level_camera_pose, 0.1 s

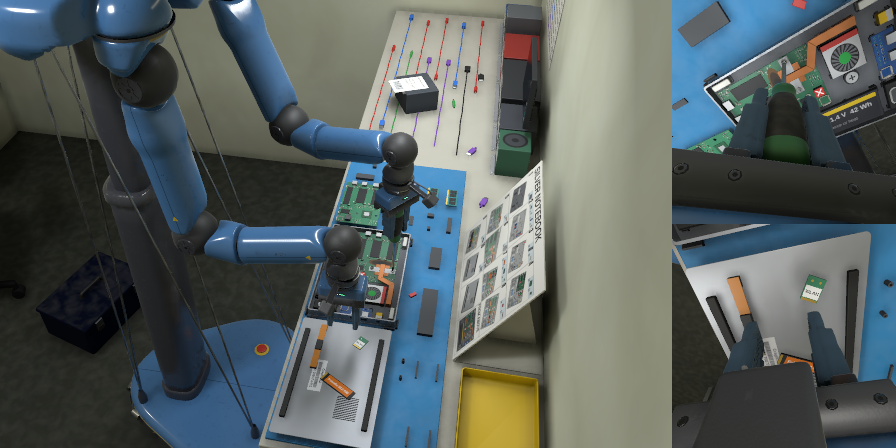R 4 1148 964, 0 100 0, 98 0 -20, 44. L 126 1091 1189, 0 100 0, -78 0 -63, 30. Base. Camera 1259, -1 67 74, 100 1 0
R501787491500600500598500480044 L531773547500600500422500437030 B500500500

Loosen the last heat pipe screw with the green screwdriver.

L531773548500600500422500437020
